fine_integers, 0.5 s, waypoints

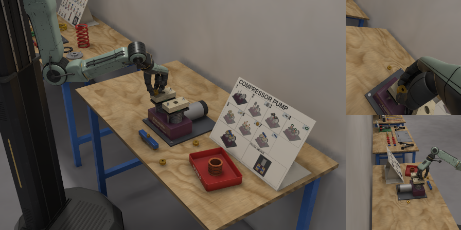R 434 212 192, -1 0 -100, 33 94 0, 18, tips 19 38 148, 31 74 150, 8 76 150, -14 52 67. Base. Camera 1029 -1315 1103, -27 80 -54, 95 31 -1
43381,21210,19151,-5329,-30902,57,1755,1899,3813,14838,3078,7395,15017,779,7561,14996,-1352,5219,6736,0,0,0

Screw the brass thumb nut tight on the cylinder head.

43482,21116,19155,-14804,-27712,12,273,2146,5554,14324,2939,6476,14717,723,6695,14573,-1351,5231,6739,24,-6,-2
